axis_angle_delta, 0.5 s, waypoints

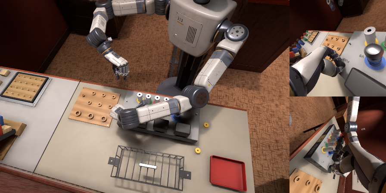R 539 -97 206, 40 32 -86, -51 86 9, 12, tips 15 27 125, 15 66 125, 7 43 74, -10 41 66, -21 39 59. L 664 25 94, 0 0 -100, 4 100 0, 16, tips 17 -30 124, 24 -62 125, 6 -59 124, -10 -43 56, -22 -42 51. Base. Camera 775 334 854, -32 -35 -88, -69 73 -4

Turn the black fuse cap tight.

right position: 0.0 0.0 0.0; thumb: 0.0 0.0 0.0; index: 0.0 0.0 0.0; middle: 0.0 0.0 0.0; ring: 0.0 0.0 0.0; little: 0.0 0.0 0.0
left position: -0.1 -0.1 0.0; rotation: 0.83 0.24 -0.51 0.2; gripper: 3.7; thumb: -0.1 1.0 0.0; index: 0.0 -1.1 0.0; middle: 0.0 -1.4 0.1; ring: 0.0 0.2 0.4; little: 0.0 0.1 0.3
base: 0.0 0.0 0.0
